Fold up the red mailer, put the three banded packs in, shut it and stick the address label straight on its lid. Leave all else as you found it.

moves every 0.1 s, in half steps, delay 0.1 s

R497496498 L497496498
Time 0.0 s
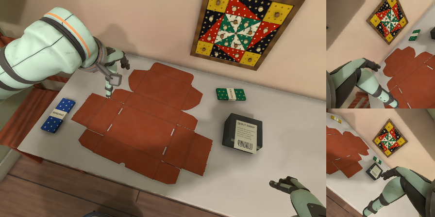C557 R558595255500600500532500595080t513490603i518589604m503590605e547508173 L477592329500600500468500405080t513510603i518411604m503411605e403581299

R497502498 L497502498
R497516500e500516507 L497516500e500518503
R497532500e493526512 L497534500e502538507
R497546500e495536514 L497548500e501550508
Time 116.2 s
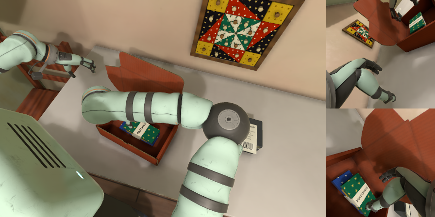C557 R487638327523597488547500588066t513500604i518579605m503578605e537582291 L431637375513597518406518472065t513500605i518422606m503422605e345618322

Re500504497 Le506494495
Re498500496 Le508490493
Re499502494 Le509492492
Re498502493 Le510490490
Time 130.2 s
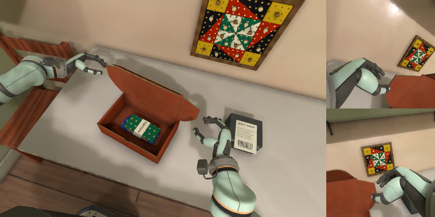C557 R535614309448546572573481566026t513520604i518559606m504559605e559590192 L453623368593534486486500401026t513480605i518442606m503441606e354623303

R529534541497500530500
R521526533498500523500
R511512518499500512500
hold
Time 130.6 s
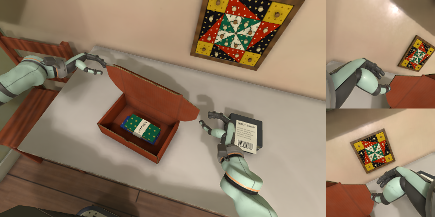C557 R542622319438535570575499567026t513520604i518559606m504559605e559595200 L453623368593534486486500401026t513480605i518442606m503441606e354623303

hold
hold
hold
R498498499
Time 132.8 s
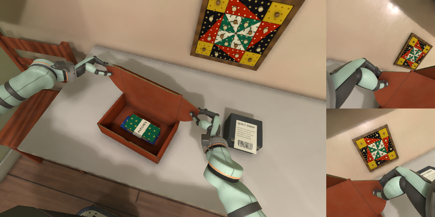C557 R533623324438534571576500565002t513530605i518544605m504545606e557600206 L461623364593534485484500401000t513469605i518458605m503456606e360625303

Rt505532481i498478488m500489492 Li496524485
Rt505534479i499476486m500487492
Ri499475485m502486492 Li497525485
R500498497500502500500 L498498496502498501500
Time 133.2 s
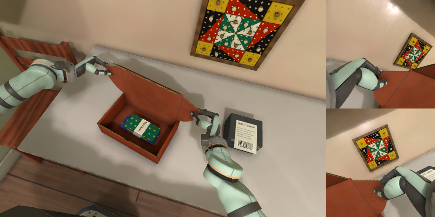C557 R533623324438534571576500566000t513534603i517542605m502544605e557600207 L462623364593534485484500401000t512467604i518458605m502456605e360625303

R495498494500514500500 L498498493502486501500
R492498491500528500500 L497500488500472500500
R490498490500534500500 L496500485500464500500
R490500490500536500500e462580504 L497500488500464500500
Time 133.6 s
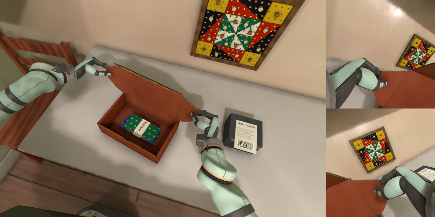C557 R532623324446534577582500557000t513534603i518542605m502544605e555605205 L461623363594535494494500400000t513467604i518458605m502456605e363631299

R487500490500536500500e451590509 L497500488500464500500
R486500489500536500500e442590514 L498500486500462500500
R486500489500536500500e430588520 L498500483500462500500e555534449
R484500491500536500500e418586526 L499500482500462500500e545522459
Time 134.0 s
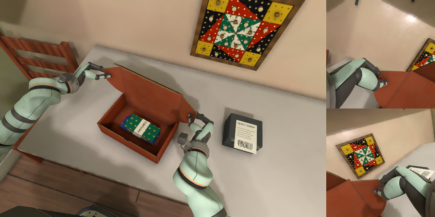C557 R531623322468534588594500534000t513534603i518542605m502545605e546622207 L461623361592535519520500402000t512467604i518458605m502456605e375642287

R478500489500536500500e407582531 L499500477500462500500e544518461
R471500486500536500500e396576532 L501500471500464500500e544516461
R464500488500534500500e392564535 L506500465500466500500e542512464
R459500492500532500500m502485491e391550536 L510500463500468500500e540506470
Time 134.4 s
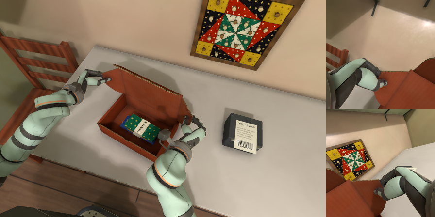C557 R527623319492534594600500508000t512534603i518542605m502545606e527640212 L460623357584535542545500411000t512467604i518458605m502456605e384646278

R455498497500526500500e397536535 L517498463500472500500e537502480
R453498503500522500500 L523498465500478500500e537498487
R454498508501518498500 L529498467500482500500e540496487
R459498512500514500500 L530498470500486500500e536494492
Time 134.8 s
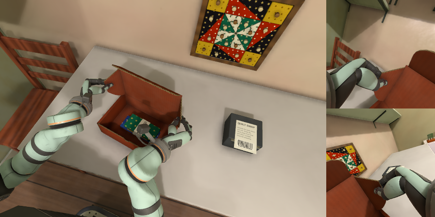C557 R520623318512535593599500487000t514534603i518542605m504543605e506648219 L463623350573535559563500422000t513466604i518457606m503457605e391647273

R467502501496508502500m500489493 L519502472498492503500e517496498
R474510488492500501500 L503510472494500505500e501502496
R476518479490496503500 L494518468492504507500e488506493
R476524475490496503500 L492526464491504508500e478506496
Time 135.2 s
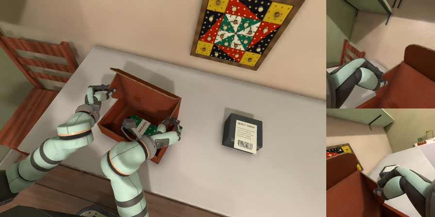C557 R514625317519537591598500479000t515533604i518543605m503542604e498649222 L465625345567537564569500428000t514466604i518456606m503457605e395647271

R477530473493496502500 L491530466e474508491
R479534477496496502500 L491534471t503466479i497529483e475512484
R481538478 L492538474e474514481
R484538481e489510464 L492540477e473510483
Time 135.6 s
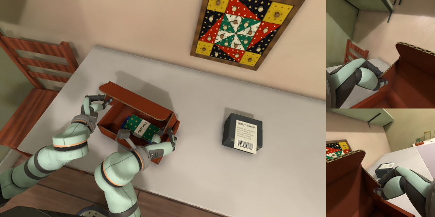C557 R511631311519541589598500479000t515533604i518544606m503542604e496651216 L462631339565541563569501428000t515466604i518456606m503457605e390649269

R488536486t502533480i497472483 L493538482e475508487
R493528490 L493532490t502466479i497530482m502511494e480504490
R496516495 Le488502496
L501508498
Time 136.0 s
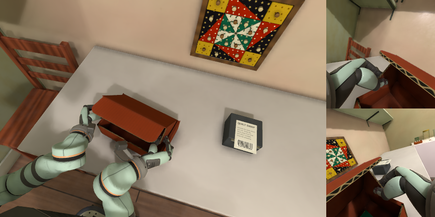C557 R509639307519541589598499479000t515533604i518543606m503542604e495653209 L459638335566541563569501427000t515466604i518456606m502457605e384651265

hold
hold
Lt501473486i497523488m503509495
Lt500490497i499508497m501503499
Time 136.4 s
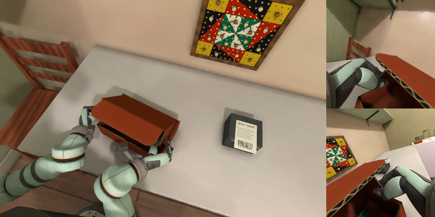C557 R510639307519542589598500480000t514533604i518543605m503542604e495653208 L459639335566541563569501427000t514467604i518456606m501457605e384651265

Lt500501500i500499500m499500500
Lt500501500m499498500
Lt500501500i500498500m499498500
Lt499502500i500498500m500497500
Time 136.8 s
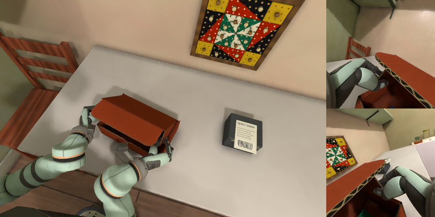C557 R510639307519542589598500480000t514533604i518543605m503542604e495653208 L460639335566542562568501427001t515469604i518454606m501456605e384651265

Rt502533480m501490495 Lt499505500i500493500m499493500
Lt499511500i500485499m500488499
Lt499515500i500480497m501481499
Lt499518500i499481497m501483500
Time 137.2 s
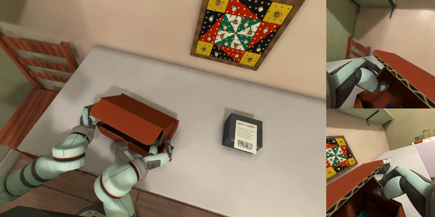C557 R510639307519542589598500480000t514533604i518542605m505542605e495653208 L460640335566542562568500427018t514476604i518444606m501447604e384651265

Lt499519500i499485499m502483501
Rt501534480m499491495 Lt499519500i500487501m502484501
Lt500513500i500491502m502488501
R494500501 Lt500506500i500495501m501493500
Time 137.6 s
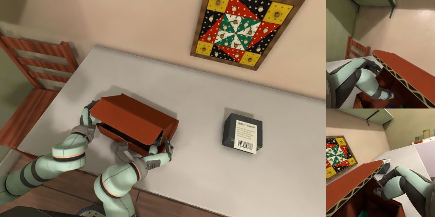C557 R509639307519542589598500480000t514533604i518542605m505542605e495653208 L460639335566542562568500427061t513498605i518423605m503425605e384651265

hold
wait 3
L496498495
L489498482499504502500
L477498471498510503500
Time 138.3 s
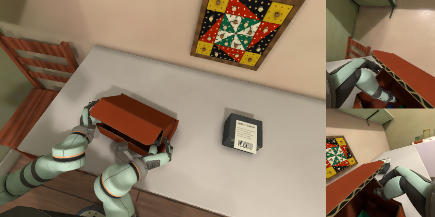C557 R509639307518542589598500480000t514533604i518542605m504542605e495653208 L460640335566542562568500427068t513501605i517420606m503420605e384651265

L461496471496516505500
L450492483495522506500e430500508
L446484505494526511500e423490530
L449474522495530514500e428480546
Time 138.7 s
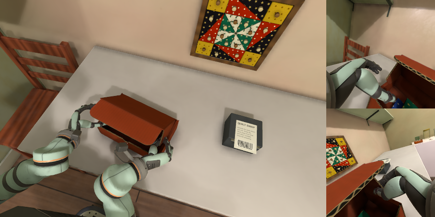C557 R509639307518542589598500480000t514532604i518542605m504542605e495653208 L452639329571546552559501419068t513501605i517420606m503420605e373652264

L469462522498530519500e454476555
L491454516502526524500e484476558
L500450513503524527500e500474560
L503448512503526527500
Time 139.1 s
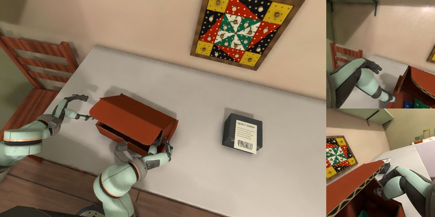C557 R509639307518542589598500480000t514532604i518542605m504542605e495653208 L445632333573558536540506408068t513501605i517420606m503420605e362647275

L504450511504526525500
L504450511504526525500
L504448511504526525500
L507450510505524526500
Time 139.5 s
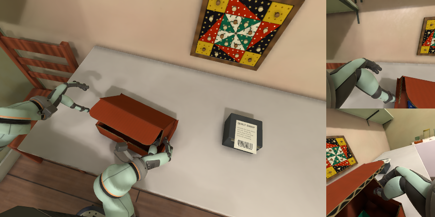C557 R509639307518542589598500480000t514532604i518542605m504542605e495653208 L446622336566571523519515403068t513501605i517420606m503420605e364641287

L519458504504524525500e524458555
L531466495503526527500e531458553
L542472487503526527500e542460544
L552478481504526525500
